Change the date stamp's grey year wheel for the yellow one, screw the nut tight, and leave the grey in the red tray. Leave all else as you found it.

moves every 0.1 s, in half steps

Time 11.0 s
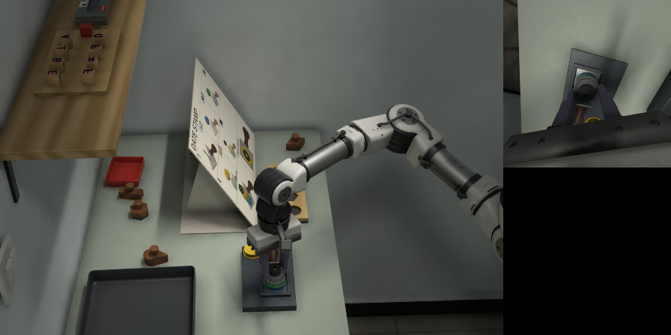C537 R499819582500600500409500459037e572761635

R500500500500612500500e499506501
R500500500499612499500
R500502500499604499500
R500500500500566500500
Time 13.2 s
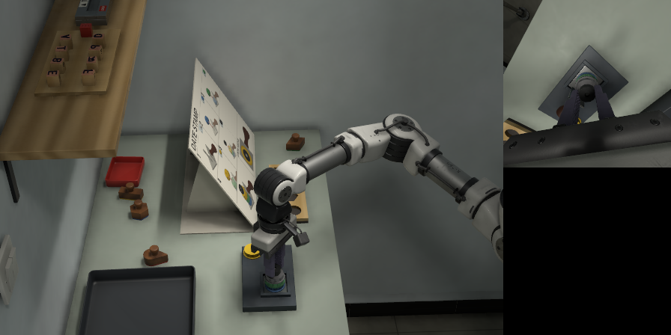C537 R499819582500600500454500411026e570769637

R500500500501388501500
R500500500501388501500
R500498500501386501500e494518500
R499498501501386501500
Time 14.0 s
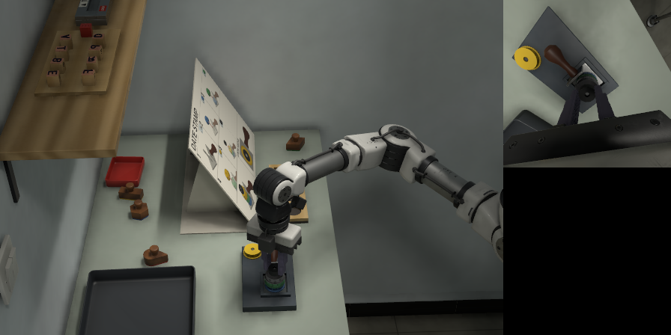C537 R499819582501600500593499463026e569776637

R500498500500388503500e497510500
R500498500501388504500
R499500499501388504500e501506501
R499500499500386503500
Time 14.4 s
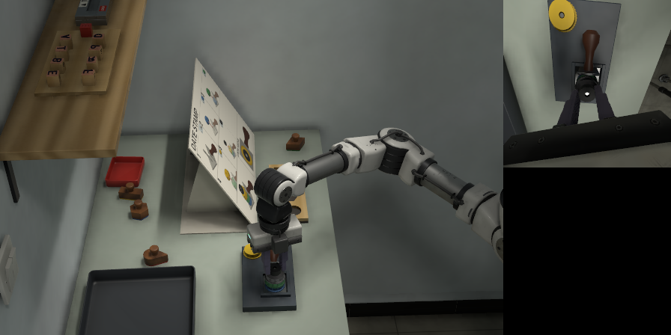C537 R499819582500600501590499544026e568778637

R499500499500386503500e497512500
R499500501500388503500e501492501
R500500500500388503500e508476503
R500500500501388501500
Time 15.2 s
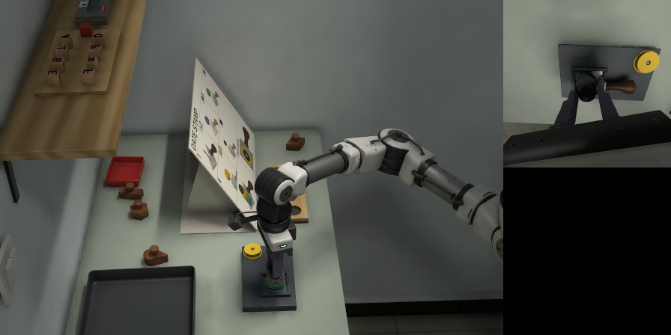C537 R499819582500600500468500595037e568779637

R500500500
hold
hold
R500500500500546500500e500492500
R500500500500592500500
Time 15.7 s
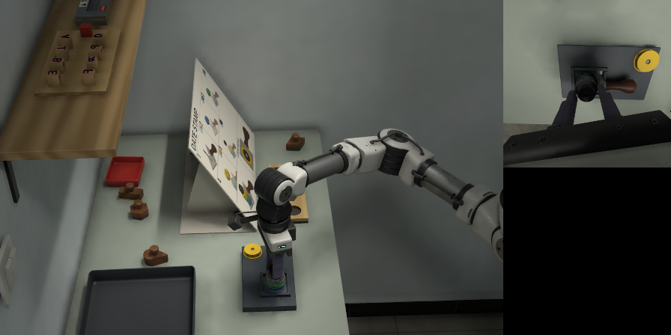C537 R499819582500600500480500598037e568778637

R500500500499612499500e503486500
R500500500499614499500
R500498500499614499500e500486497
R500500500499612499500e500484497
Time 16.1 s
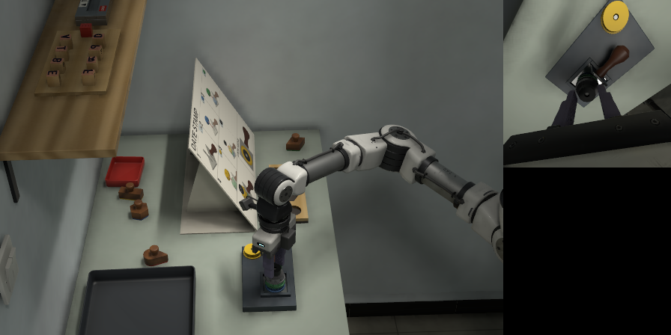C537 R499819582500600500559500581037e569776637

R500500500500612497500
R500500500500612497500e504480499
R500500500500612500500
R500500500500612500500e504482499
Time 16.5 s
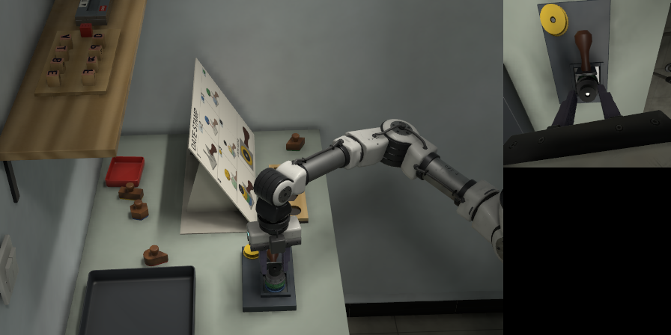C537 R499819582500600500598500521037e570772637

R500500500499612499500
R500500500499614499500e503482497
R500500500499614499500
R500500500499612499500e503480497
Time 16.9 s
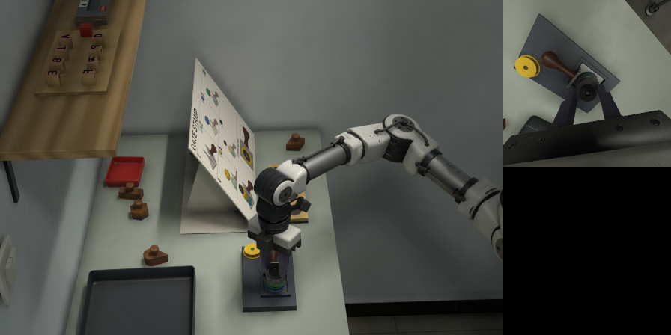C537 R499819582500600500574500433037e570768636

R500500500499612499500e504474496
R500500500499612499500
R500500500499612499500e504478496
R500500500500614497500
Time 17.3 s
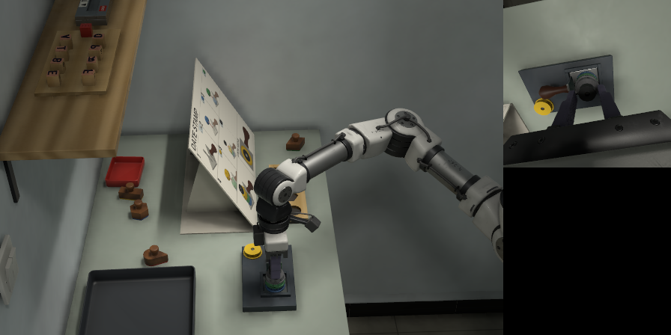C537 R499819582500600500501500400037e571764636

R500500500499614499500e506474494
R500500500499612499500e503496500
R500500500499612499500
R500500500499612499500
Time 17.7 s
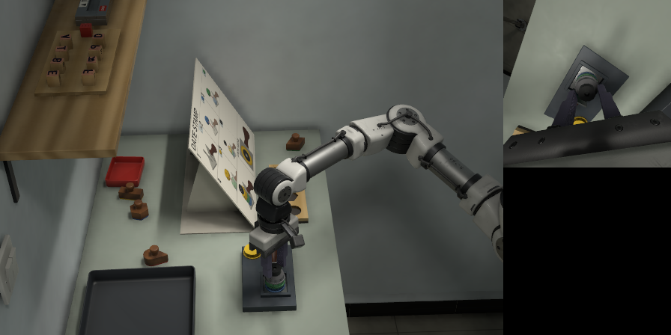C537 R499819582500600499426500433037e572761635

R500498500500612500500e499506501
R500498500501612499500
R500502500499614499500
R500502500499606499500e506478494
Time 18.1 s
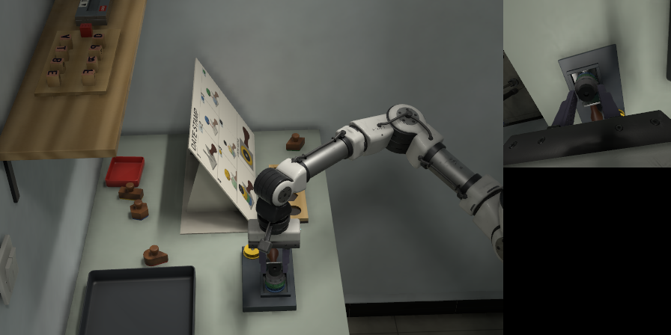C537 R499819582500600500400500510037e572761635

R500500500500566500500
R500498500500524500500
R500500500
R500500500500500500479
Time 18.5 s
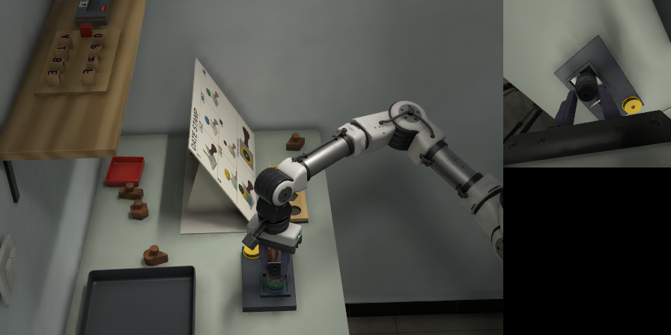C537 R499819582500600500408500539037e573758634

hold
hold
hold
hold
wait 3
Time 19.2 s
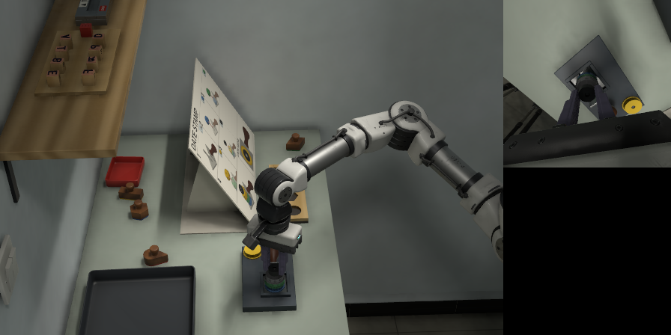C537 R499819582500600500408500539027e573758634

R500500500500454500500
R500500500501406501500e496522507
R500500500501388501500
R499498501501388501500e494524506
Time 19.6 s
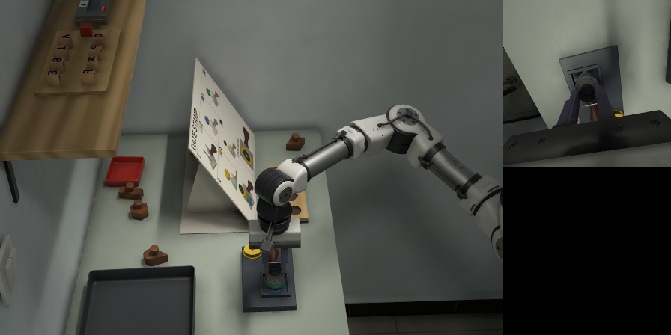C537 R499819582500600500401500485027e572763635

R500500500500388500500
R500500500500388500500e496522504
R500500500501386501500
R499500499500386503500e496516501
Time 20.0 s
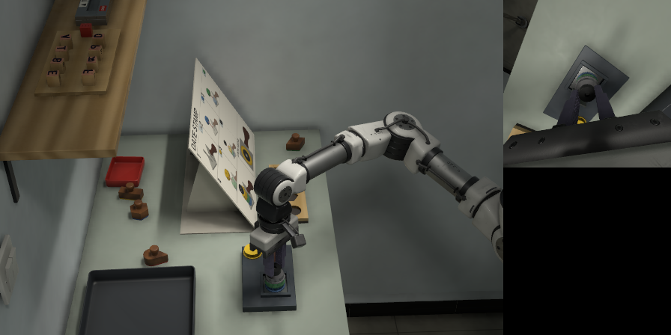C537 R499819582500600500445500417027e570768636

R500500500501388501500
R500500500501388501500e496516501
R499500501500388500500
R499498501501386501500e494518500
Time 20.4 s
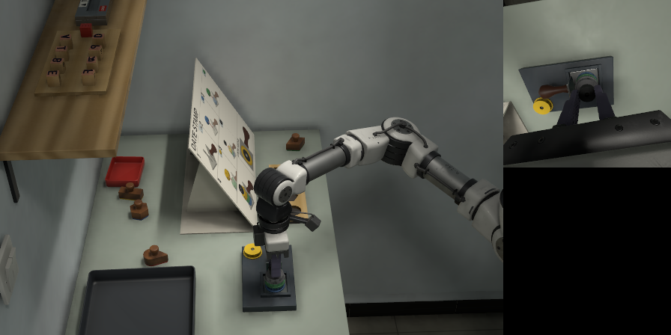C537 R499819582501600500524500403027e570772637

R500498500500386503500e497512500
R500498500500388503500
R500498500501388501500e496510499
R499498499501386501500
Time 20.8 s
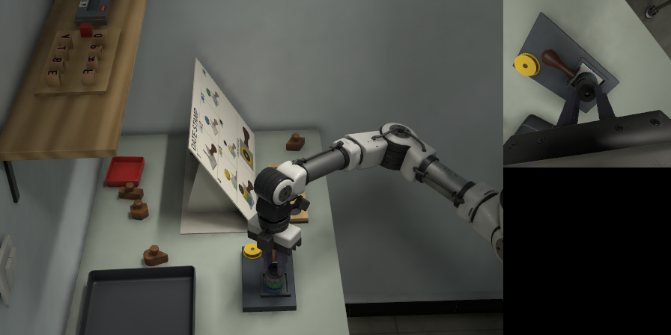C537 R499819582501600500588499453027e569775637

R500498500501386501500e497510500
R500500500500388503500
R500500500500388503500e497512500
R500500500501388501500
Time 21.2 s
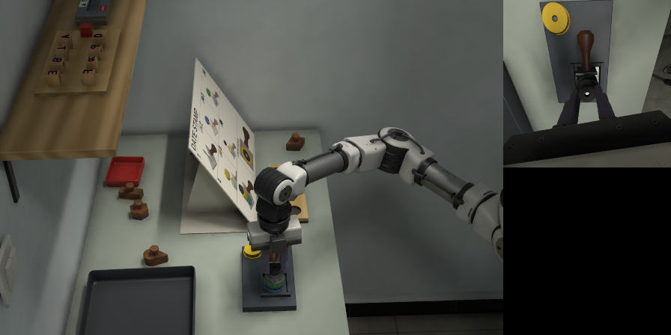C537 R499819582500600500594500534027e568778637

R500500500501388501500e501506501
R500500500500386503500e500498500
R500500500500386503500e504484501
R500500500501388501500e504484501
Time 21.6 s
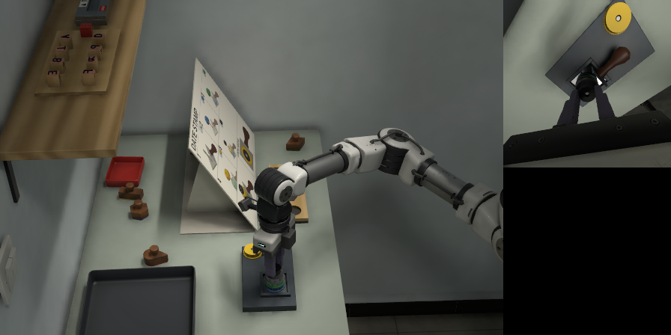C537 R499819582500600500537500593027e568777637

R500500500501388501500
R499498499500394500510e496512499
R500498500500434500500
R500500500499476501500
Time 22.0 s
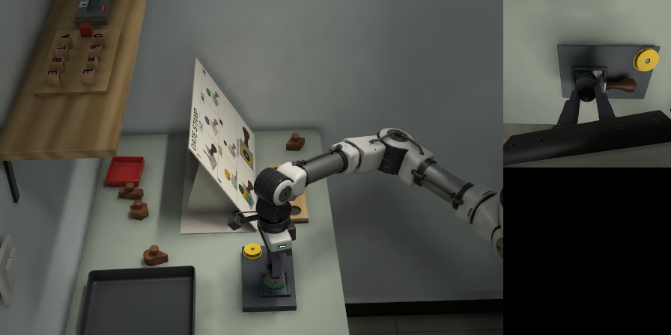C537 R499819582500600500469500595027e568778637

hold
R500500500500500500500
R500500500
hold
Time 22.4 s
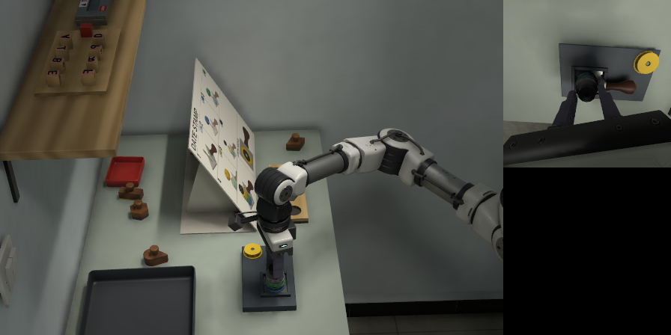C537 R499819582500600500467500595037e568778637

hold
R500500500500546500500e503490500
R500500500500592500500
R500500500499612499500e503486500
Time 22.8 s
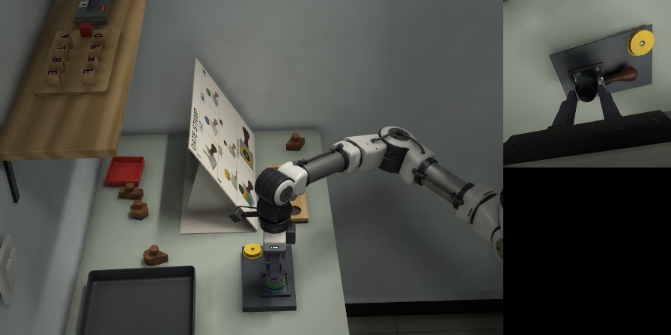C537 R499819582500600500510500599037e569777637

R500500500499612499500
R500500500499612499500e501484499
R500500500500614497500
R500498500500614497500e504480499
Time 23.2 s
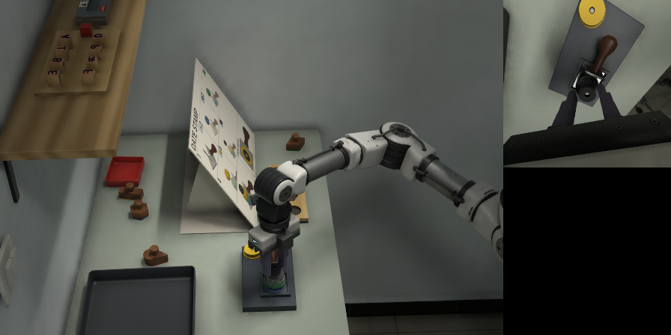C537 R499818582500600500581500559037e569774637

R500500500499612499500
R500500500500612500500e506482500
R500500500500612500500
R500500500499612499500e503482497
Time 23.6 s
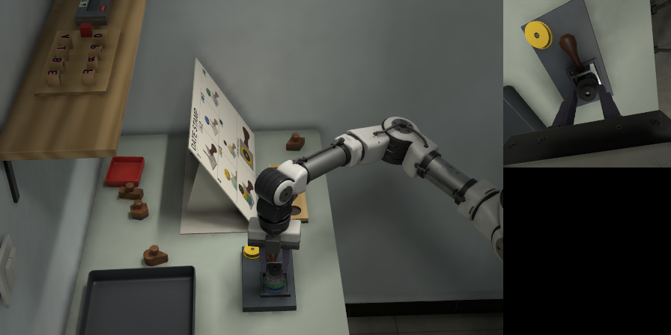C537 R499818582500600500598500480037e570771637

R500500500499614499500
R500500500500614497500e504476496
R500500500499612499500
R500500500499612499500e506478497
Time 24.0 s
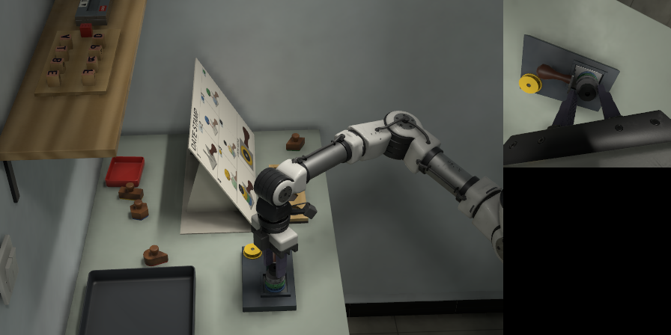C537 R499819582500600500550500414037e571766636

R500500500499612499500
R500500500499612499500e507474496
R500500500499612499500
R500498500499614499500
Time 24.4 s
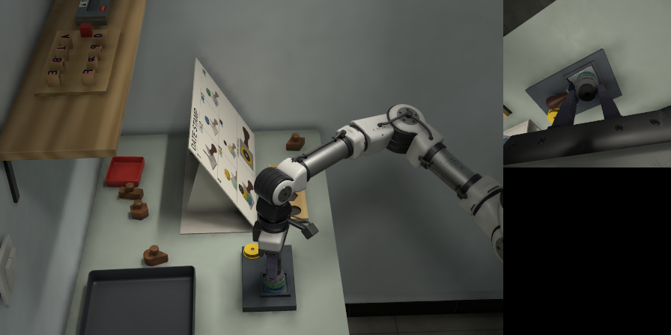C537 R499818582500600500470500405037e572761635

R500500500499614499500e501500501
R500500500499612499500
R500500500500612497500e499506501
R500500500501612499500e499506501
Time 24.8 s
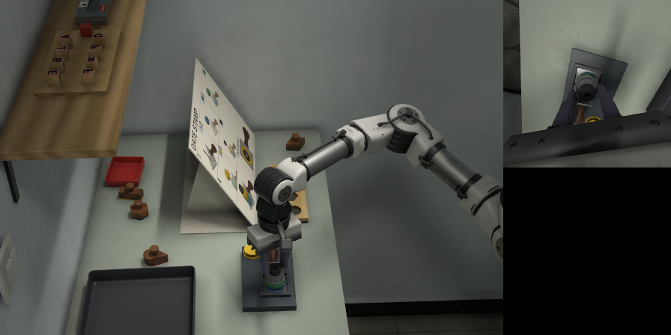C537 R499818582500600500409500459037e572761635

R500500500500612500500
R500500500499614499500
R500500500499606499500e506472492
R500500500500566500500
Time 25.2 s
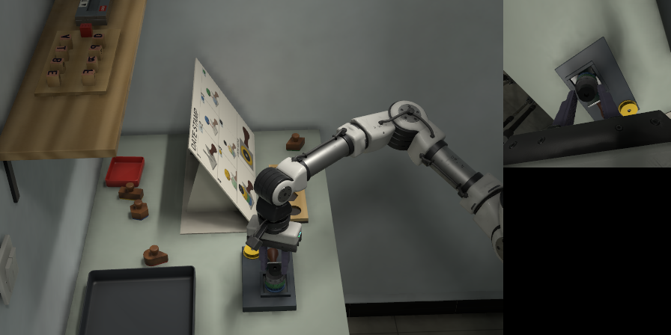C537 R499819582500600500406500535037e573758634

R500500500500524500500
hold
R500500500500500500479
R500500500
hold
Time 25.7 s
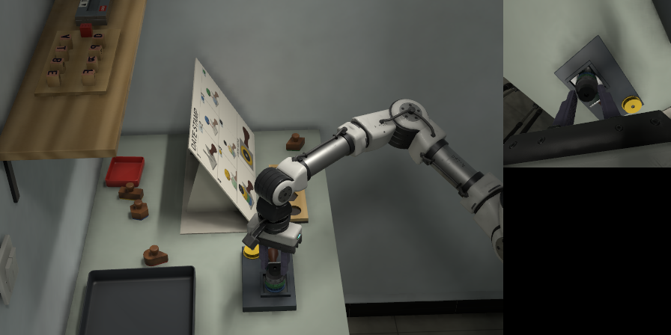C537 R499818582500600500408500539037e573757634

hold
hold
hold
hold
hold
